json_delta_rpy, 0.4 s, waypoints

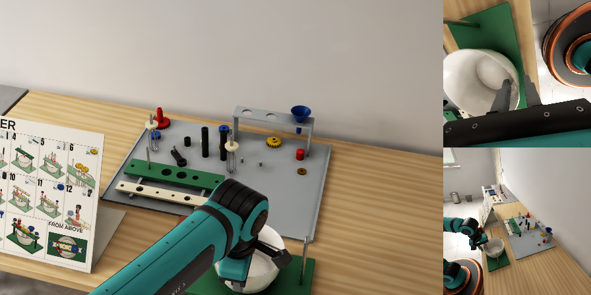R 422 -91 945, 16 1 -99, -98 -10 -16, 25. Base. Camera -219 -282 1801, 74 26 -62, 33 -94 0

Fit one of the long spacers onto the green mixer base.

{"arm": {"position": {"x": 20.2, "y": 11.4, "z": 56.8}, "rotation": {"roll": -0.2, "pitch": 0.5, "yaw": 0.0}, "grip": 0.31}, "base": {"forward": 0.0, "left": 0.2, "turn_left": 0.0}}
